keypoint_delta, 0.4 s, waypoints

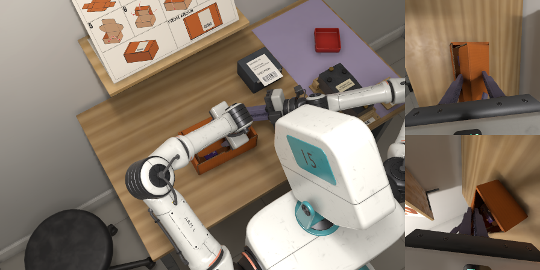R 24 1222 696, -91 39 13, 29 83 -47, 8. L -29 1211 629, -20 93 31, -50 -38 78, 59. Base. Camera 1341, -6 89 46, 100 7 0

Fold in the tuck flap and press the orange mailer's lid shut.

R504515493499489502494483510 L505512491500494506494498515
